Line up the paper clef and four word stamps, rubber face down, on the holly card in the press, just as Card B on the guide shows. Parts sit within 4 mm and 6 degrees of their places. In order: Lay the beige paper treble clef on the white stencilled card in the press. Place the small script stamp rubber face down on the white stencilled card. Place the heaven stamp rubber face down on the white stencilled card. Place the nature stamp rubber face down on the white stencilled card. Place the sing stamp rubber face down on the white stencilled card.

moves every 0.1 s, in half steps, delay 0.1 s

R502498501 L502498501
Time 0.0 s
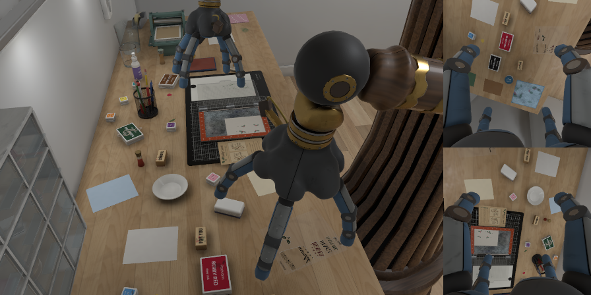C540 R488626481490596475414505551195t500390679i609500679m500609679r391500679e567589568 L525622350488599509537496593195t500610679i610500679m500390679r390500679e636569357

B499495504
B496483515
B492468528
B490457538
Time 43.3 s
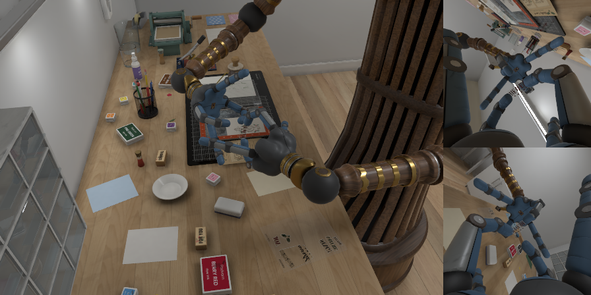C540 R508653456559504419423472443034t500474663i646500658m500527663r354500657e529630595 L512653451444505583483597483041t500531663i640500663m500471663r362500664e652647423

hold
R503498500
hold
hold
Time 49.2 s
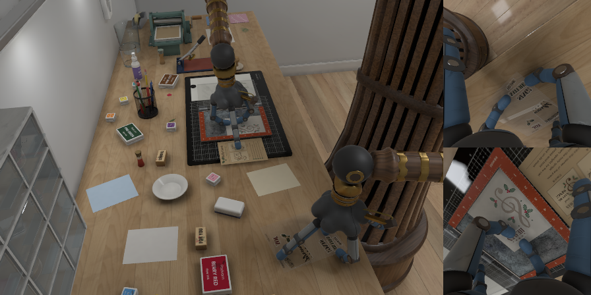C540 R506701524510599506401511490019t500481664i637500665m500520663r363500665e500583612 L568705392500600500530500405047t500534663i644500660m500467663r354500657e671623386

Lm500499500
hold
Rt500503498e495496494 Lt500498500i502500498m500503500
Rt500501499i502500498m500499499r498500499 L502502501t500496500m500505500
Rt500499499i506500495m500501499r494500495
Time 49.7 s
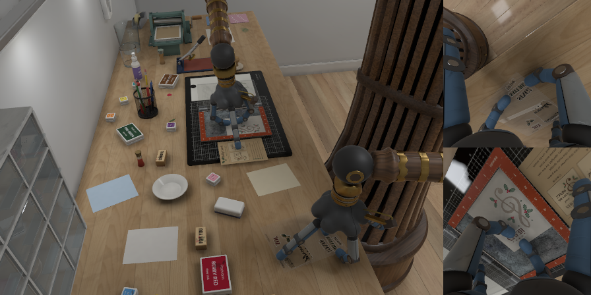C540 R506701524510599506401510490019t500481664i637500665m500520663r363500665e500583612 L568705392500600500530500405047t500533663i643500660m500467663r354500657e671623387

R502498501t500497499i509500493m500503500r492500493 Lm500501500
Rt500496499 L503500500t500503500m500501499
Rt500497500 Lt500500499i502500498m500505498r503500503
Rt500499500 Li499500501m500505497r507500506
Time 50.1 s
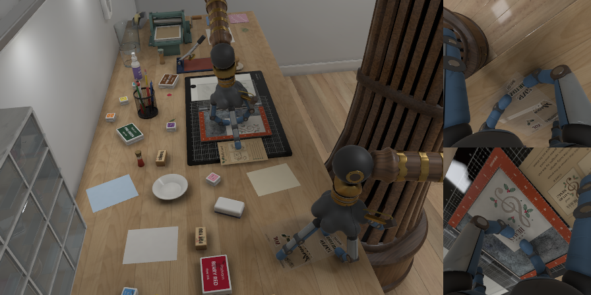C540 R506701524510599506401510490023t500479663i645500658m500522663r356500659e500583612 L568705392500600500530500405041t500531663i643500661m500469663r354500657e671623387

R503494500 L502498501t500498499i497500502m500506498
R503488500 L502498501496500499500i497500502r506500505
R502480501 L502498501494500498500t500497498i497500502r507500505
R502474501 L502496501494500498500t500496498i493500505m499506498r508500506
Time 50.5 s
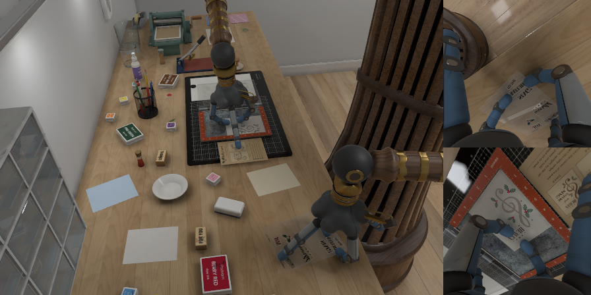C540 R506700524510599506401510490025t500478663i646500658m500522663r354500658e500582612 L568705392500600499530499405041t500532663i639500663m500471662r358500661e671623386

R502466501 L502496501492502497500t500495497i492500506m499506497r508500506
R502462501 L502498501490500497500t500494497i492500505m500507496r508500506
R502462501 L502498504490500497500i492500505m500509495r508500506
R502466501e492476501 L502496504491500496500t500493497i492500505r508500505
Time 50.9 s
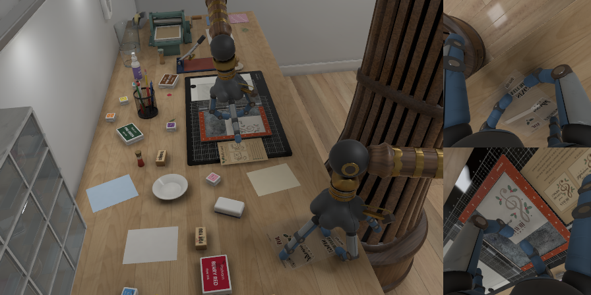C540 R506693524510599506401510490025t500478663i646500658m500522663r354500658e499579614 L568704392501600493530493405040t500532663i632500669m500472663r363500665e670623386

R502478501 L500496503489500494500i492500505r508500505
L502496501489500494500t500493496i492500504r508500505
L502492501492500497500r508500505
L502486501
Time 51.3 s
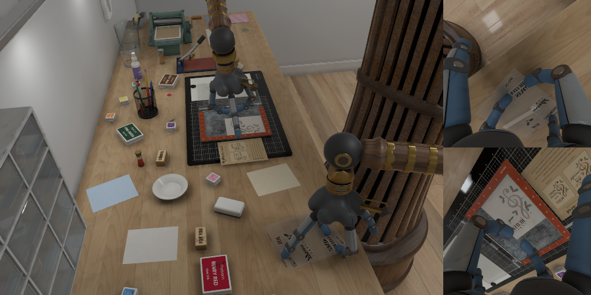C540 R506689524510599506401510490025t500478663i646500658m500522663r354500658e498575615 L568704392504599485530484406040t500531663i622500674m501471663r368500668e667623385

L503476500i496500502r508500505
L503468500501500498500r508500504
L502462501
L502462501
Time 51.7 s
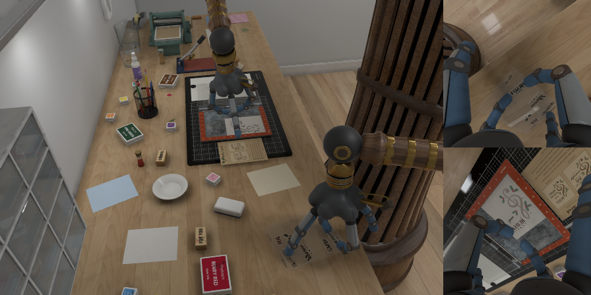C540 R506689524510599506401510490025t500478663i646500658m500522663r354500658e498575615 L568699392505599483529483406040t500531663i617500677m500471663r377500674e667621384

L502476501r505500502
hold
L501500498
hold
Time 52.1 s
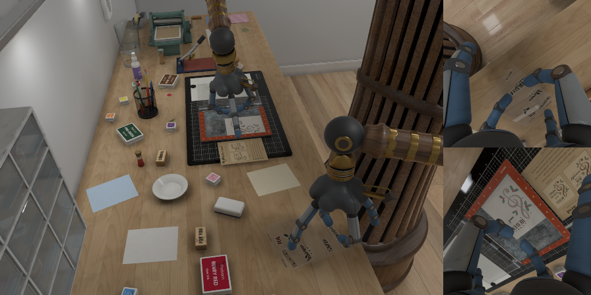C540 R506689524510599506401510490025t500478663i646500658m500522663r354500658e498575615 L568694393505599484529483406040t500531663i616500677m500471663r383500676e667620383

hold
hold
R499476494491498498500m500499499 L497476508506500505500t500495497m499507496
R496454485482494497500i499500501r502500502 L490452517516500512500t500496497m499506497r499500500
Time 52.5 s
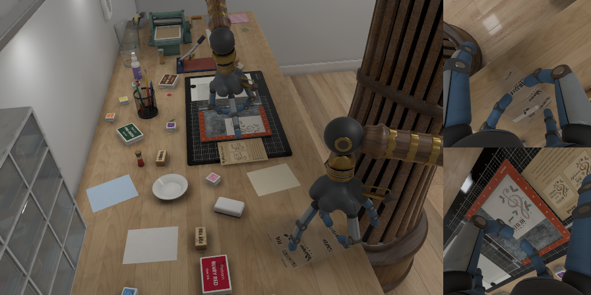C540 R506688524510599505401511490025t500478663i646500658m500522663r354500658e498575615 L568693393505599484529484406040t500531663i616500677m500471663r384500677e666620383

R496442472469490495500i499500500r500500501 L477438528529500519500t500497498i504500498m499505498r496500498
R496440458456488492500i499500501r502500502 L464436538539500524500t500498498i508500496m500504498r492500496
R494444448450486490500i499500501r502500502e543508559 L456438547544500528500i511500494m500503498r490500495
R494452441448484489500r502500501e541522545 L450446550546500529500i512500493r488500494
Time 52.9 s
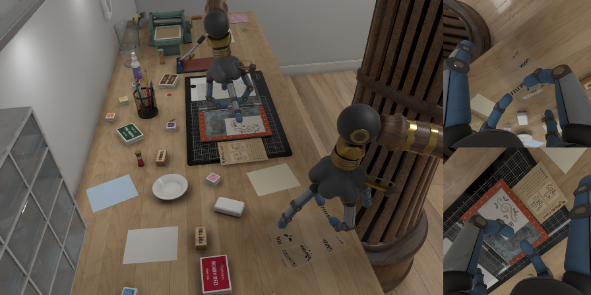C540 R505676516515597481403511479024t500478663i643500660m500522662r356500659e504573625 L561680400490599508530510405040t500531663i621500675m500471663r379500675e671621384

R495460436447484491500e542540534 L446452550546502529500t500499499i511500494r489500494
R494464434447486491500r499500499e543558522 L445458551547502530500i509500494m500502499r491500494
R497466430448486489500e544576508 L442460555546500532500i507500495r493500495
R498468429449484492500i499500500e545592493 L441464556545498530500t500499500i505500496r494500496
